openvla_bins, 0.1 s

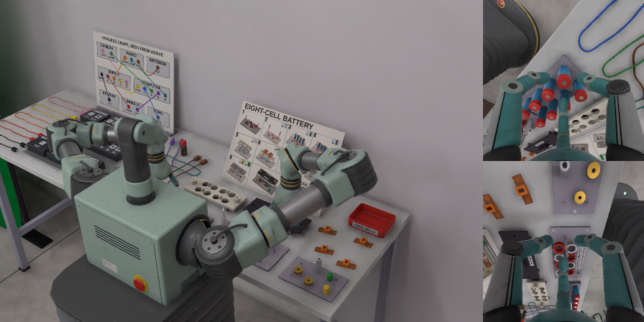R 139 193 1766, -1 84 54, -91 21 -35, 41, tips 0 -28 146, 24 15 146, -25 14 146. L -273 118 1982, 2 84 55, -63 -41 66, 51, tips 0 33 147, 29 -17 147, -29 -17 147. Base. Camera 1263, -3 -84 -55

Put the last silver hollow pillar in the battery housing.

142 138 122 128 129 127 74 128 128 128 128 128 128 128 128 128 128 128 128 128 128 128 91 128 128 128 128 128 128 128 128 128 128 128 128
